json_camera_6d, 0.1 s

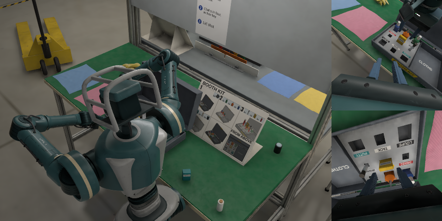R -190 -20 1843, 14 64 75, -70 -47 54, 55. L -324 52 1699, 26 6 96, 95 17 -27, 30. Base. Camera 2094, 1 -76 -65
{"right": {"position": [-0.190, -0.020, 1.843], "rotation": [-0.701, 0.601, -0.384, -0.699, -0.473, 0.537], "gripper": 0.055}, "left": {"position": [-0.324, 0.052, 1.699], "rotation": [0.184, -0.983, 0.012, 0.947, 0.174, -0.270], "gripper": 0.030}, "base": [0.000, 0.000, 0.000]}

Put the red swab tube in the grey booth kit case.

{"right": {"position": [-0.187, -0.046, 1.820], "rotation": [-0.701, 0.601, -0.384, -0.699, -0.472, 0.538], "gripper": 0.055}, "left": {"position": [-0.324, 0.052, 1.698], "rotation": [0.184, -0.983, 0.012, 0.947, 0.174, -0.270], "gripper": 0.030}, "base": [0.000, 0.000, 0.000]}
